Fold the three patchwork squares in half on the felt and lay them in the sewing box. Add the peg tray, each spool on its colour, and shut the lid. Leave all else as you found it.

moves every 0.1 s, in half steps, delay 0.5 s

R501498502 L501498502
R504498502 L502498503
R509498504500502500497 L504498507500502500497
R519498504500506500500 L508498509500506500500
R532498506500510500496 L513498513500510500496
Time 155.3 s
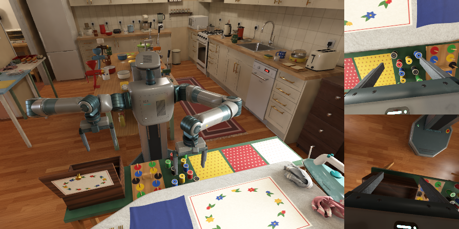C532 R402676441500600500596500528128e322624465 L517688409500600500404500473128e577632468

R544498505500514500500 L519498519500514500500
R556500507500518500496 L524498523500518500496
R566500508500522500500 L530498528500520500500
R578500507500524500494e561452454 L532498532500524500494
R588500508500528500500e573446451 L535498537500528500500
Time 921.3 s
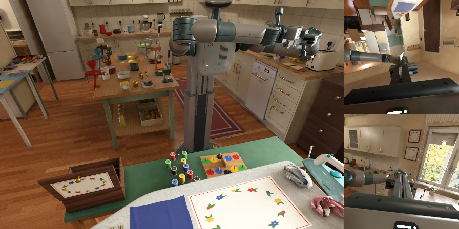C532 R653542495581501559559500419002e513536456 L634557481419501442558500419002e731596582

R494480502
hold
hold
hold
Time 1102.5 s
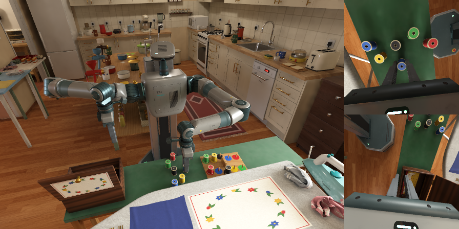C532 R424657432501600500529500404020e350600473 L514709429500600500486500599029e589640468

L507444503
L514448500
L523456499
L534466497
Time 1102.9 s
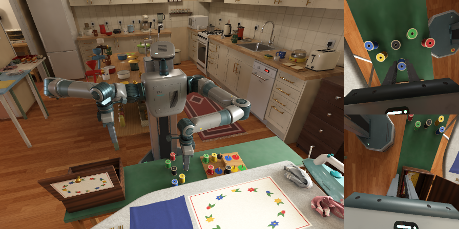C532 R424657432501600500529500404020e350600473 L514704429500600500486500599029e589637468

L546478497e526484514
L557488497
L574496498
L588498496
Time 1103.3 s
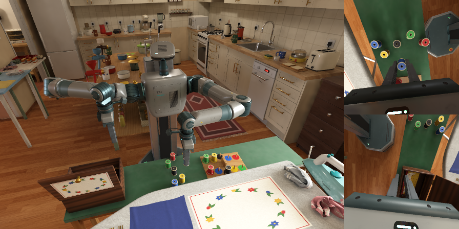C532 R424657432501600500529500404020e350600473 L514695429500600500486500599029e590632469

L599500496
L607500496
L607500496
L604500496
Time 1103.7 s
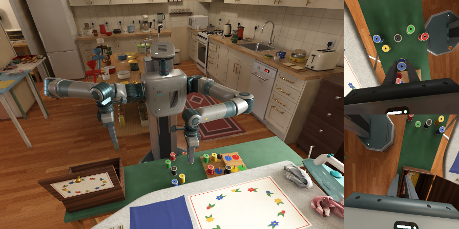C532 R424657432501600500529500404020e350600473 L521690428500600500486500599029e594629471

L592500496e546504535
L579500497e539500532
L561504499
L548510501
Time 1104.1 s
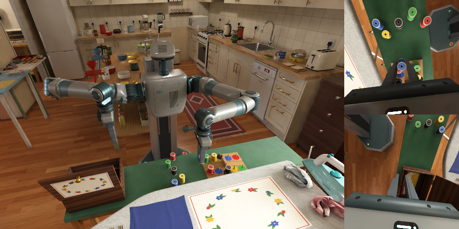C532 R424657432501600500529500404020e350600473 L536690427500600500486500599029e604630478

L536518501
L526524500
L516526499
L508524502
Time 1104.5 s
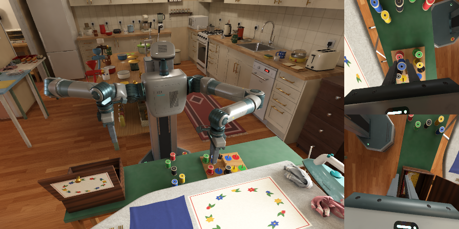C532 R424657432501600500529500404020e350600473 L551691426500600500486500599029e613631484

L504516502
hold
hold
hold
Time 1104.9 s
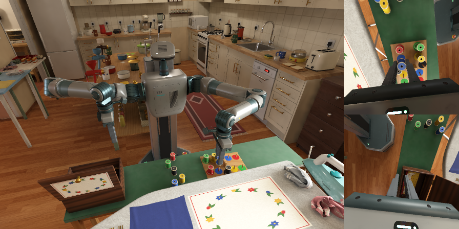C532 R424657432501600500529500404020e350600473 L558693426500600500486500599029e617632487

L500500500
L500502500
L497506499
L497508499
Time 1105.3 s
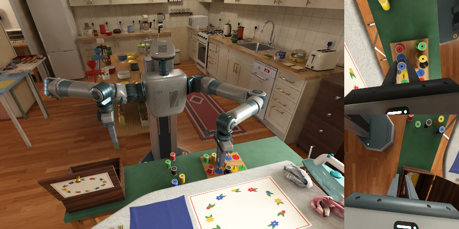C532 R424657432501600500529500404020e350600473 L559697426500600500486500599029e618634488

L500510500
L501512502
L501514502
L501516502
L501514502
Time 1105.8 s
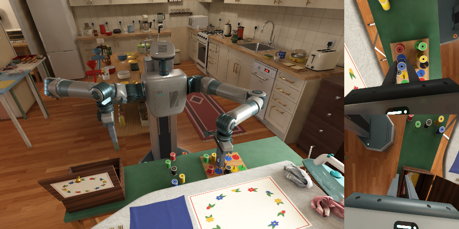C532 R424657432501600500529500404020e350600473 L559697426500600500486500599029e617635487

L501510502
hold
hold
hold
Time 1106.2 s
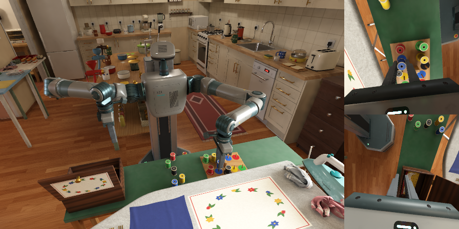C532 R424657432501600500529500404020e350600473 L559699425500600500486500599029e617636487

L500508504
L500516504
L502524503
L501524502
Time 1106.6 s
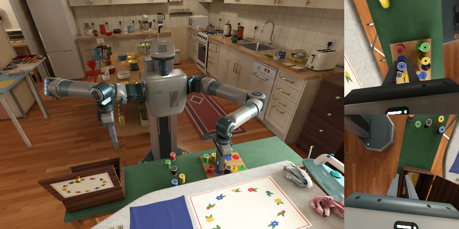C532 R424657432501600500529500404020e350600473 L559702425500600500486500599029e617637487

hold
L501508502500500500511
hold
hold
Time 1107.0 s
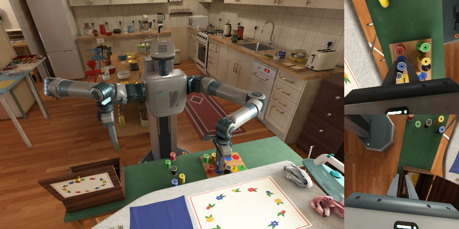C532 R424657432501600500529500404020e350600473 L558703425500600500486500599029e617638487

hold
hold
hold
L499486503
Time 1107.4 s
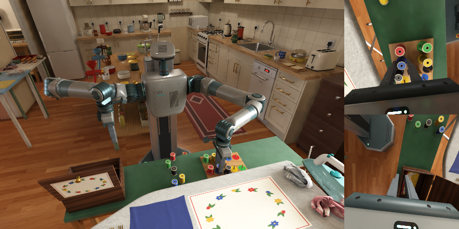C532 R424657432501600500529500404020e350600473 L559706425500600500486500599040e617640487

L499472503
L499454503e496470498
L498442501500500500503
L487440499
L472446494
L453464490
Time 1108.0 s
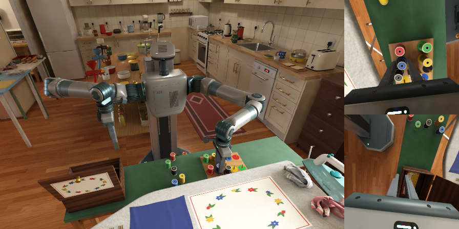C532 R424657432501600500529500404020e350600473 L559705425500600500486500599040e617640487

L438480485
L424492482
L412496478
L400498476
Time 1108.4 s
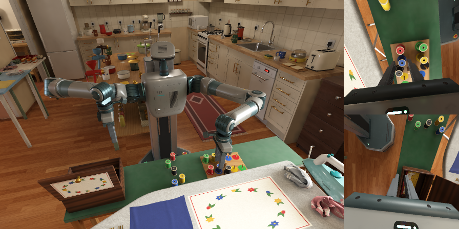C532 R424657432501600500529500404020e350600473 L557697425500600500486500599043e617635487

L394500475e412494444
L391500474
L394500475
L400500476
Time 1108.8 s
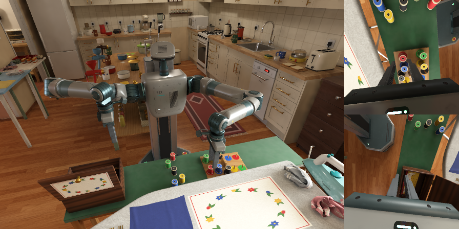C532 R424657432501600500529500404020e350600473 L547694422500600500486500599043e610632482

L408500478
L420500482
L434500485
L449506490
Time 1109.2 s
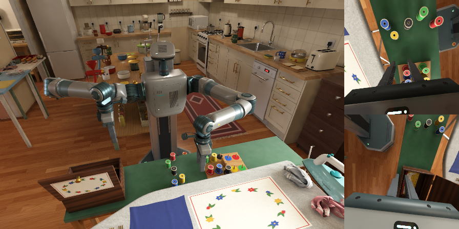C532 R424657432501600500529500404020e350600473 L530694418501600500486500599043e597632473

L461512491
L473520496
L482526497
L490534499
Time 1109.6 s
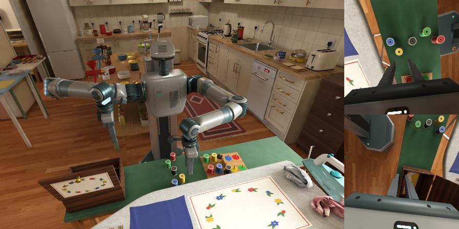C532 R424657432501600500529500404020e350600473 L515694414501600500486500599043e583632466

L496538500e493522497
L500544500e496524498
L501546502e496526498
L501542502e496526498
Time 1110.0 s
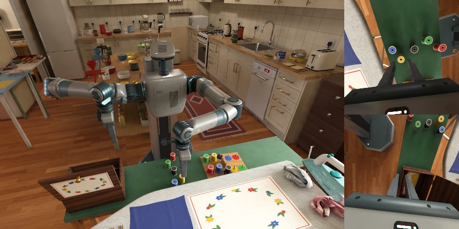C532 R424657432501600500529500404020e350600473 L509696412500600500486500599043e576633464

L502534503e496522498
hold
hold
hold
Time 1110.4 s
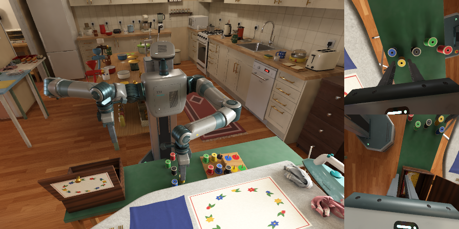C532 R424657432501600500529500404020e350600473 L508703411500600500486500599043e575636463

hold
L501498502500500500496
hold
L501498502500500500496
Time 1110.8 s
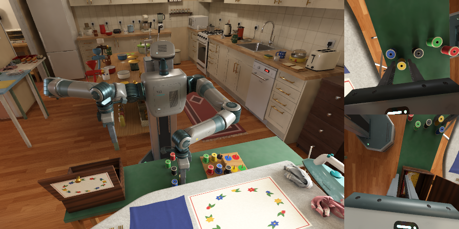C532 R424657432501600500529500404020e350600473 L508708411500600500486500599043e575640463

hold
L500498504500500500496
hold
L501498502498500501496
L501498502
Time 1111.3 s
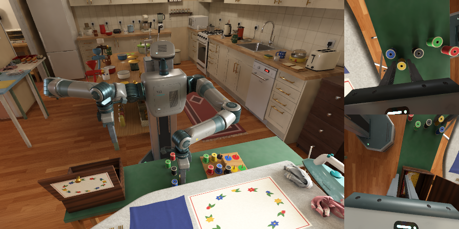C532 R424657432501600500529500404020e350600473 L508709411500600500486500599039e575640463

L501498502500500500496
L501498502500500500500
hold
hold
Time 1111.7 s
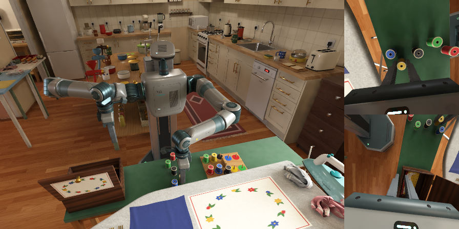C532 R424657432501600500529500404020e350600473 L508709412500600500486500599032e575640463

hold
L502498503
hold
hold
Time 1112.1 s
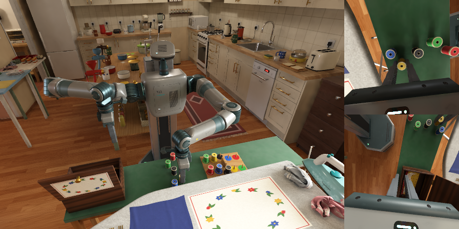C532 R424657432501600500529500404020e350600473 L508709411500600500486500599029e575640463

L501488502
L501478502
L501460502
L499448503
L499440503
L502438503
L507440503
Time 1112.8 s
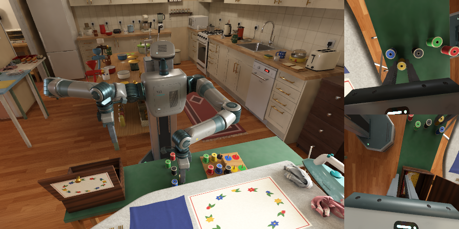C532 R424657432501600500529500404020e350600473 L508708411500600500486500599028e576640463

L514444503
L524452504
L532462506e520476509
L544476510
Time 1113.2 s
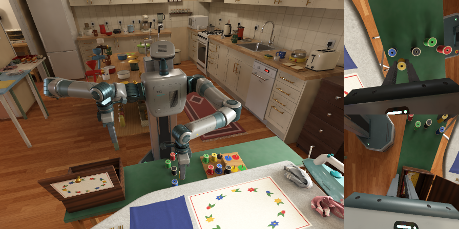C532 R424657432501600500529500404020e350600473 L508700411500600500486500599028e576636463

L555486512
L569494515
L583498518
L598498523
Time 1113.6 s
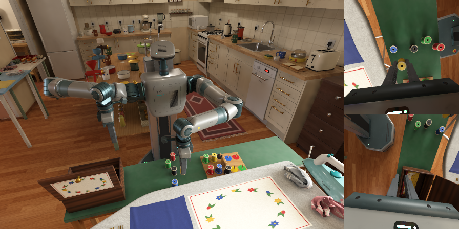C532 R424657432501600500529500404020e350600473 L510692412500600500486500599028e576631464

L607498527e586504542
L616498530e590500549
L622498532
L626500534
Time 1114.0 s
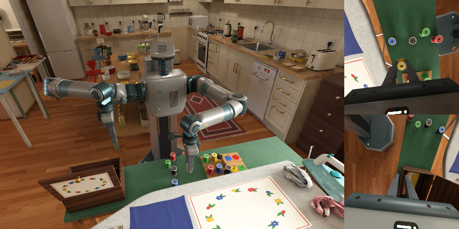C532 R424657432501600500529500404020e350600473 L519689413500600500486500599028e583629467

L626500534
L623500533
L619498531
L611498529e566504560
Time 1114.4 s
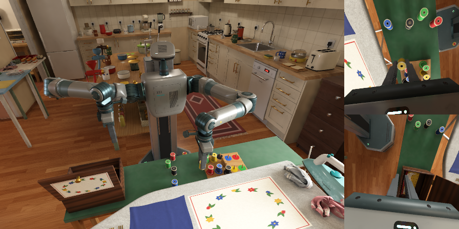C532 R424657432501600500529500404020e350600473 L536690417500600499486501599028e597630473

L600498527e556498555
L586500524
L572500520
L557504516
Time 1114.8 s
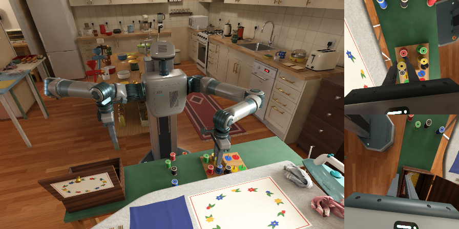C532 R424657432501600500529500404020e350600473 L556690422500600500486500599028e612631483

L545508512
L534514509
L526520507
L515528505
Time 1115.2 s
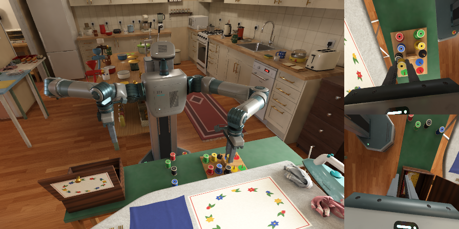C532 R424657432501600500529500404020e350600473 L572690426500600500486500599028e623631493

L507532503
L502526503
hold
hold
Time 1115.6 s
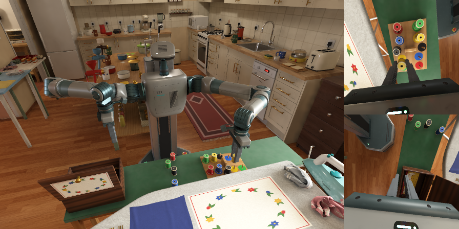C532 R424657432501600500529500404020e350600473 L579692428500600500486500599028e627632498

hold
hold
L500500500
L500502500
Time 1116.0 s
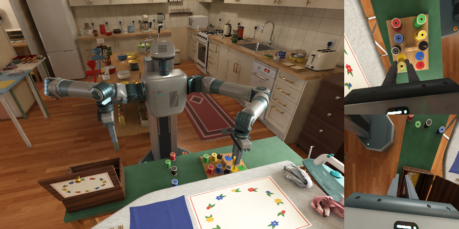C532 R424657432501600500529500404020e350600473 L581696428500600500486500599028e628635499

L500504500
L501508502
L501510502
L501512502
L499514503
L499516503
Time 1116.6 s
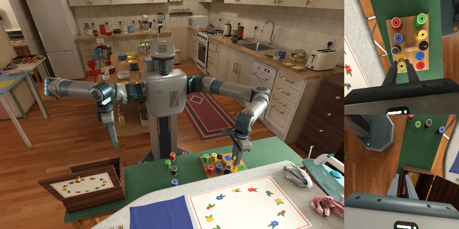C532 R424657432501600500529500404020e350600473 L581697428500600500486500599028e628636499

L499514503
L501510502
L501506502
hold
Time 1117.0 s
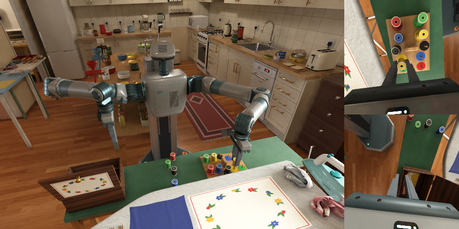C532 R424657432501600500529500404020e350600473 L581699428500600500486500599028e628636499

hold
hold
L499506503
L499514503
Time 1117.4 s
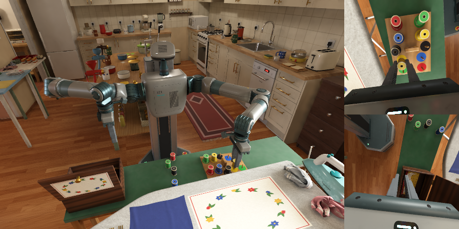C532 R424657432501600500529500404020e350600473 L581701428500600500486500599028e628638499

L502522503
L501522502
L501516502
L499508503500500500511
hold
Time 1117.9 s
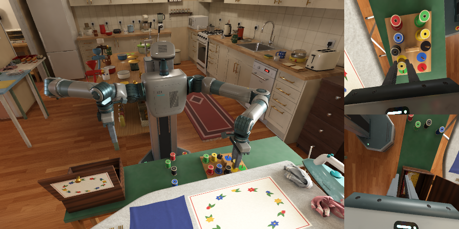C532 R424657432501600500529500404020e350600473 L581702428500600500486500599028e628638499

L499500503
hold
hold
hold
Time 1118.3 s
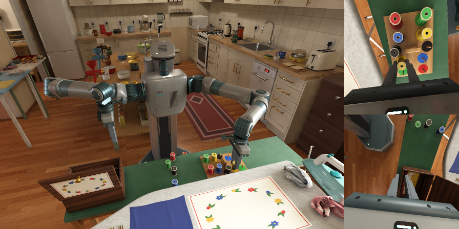C532 R424657432501600500529500404020e350600473 L581705428500600500486500599028e628640499

L501486502
L501472502
L501454502e496470498
Re503498498 L497444502500500500503e495468496
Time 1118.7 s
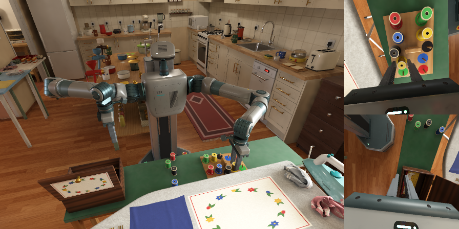C532 R424657432501600500529500404020e350600473 L581706428500600500486500599039e628640499

L478440502
L453444501
L431464499
L415482497
L402492498
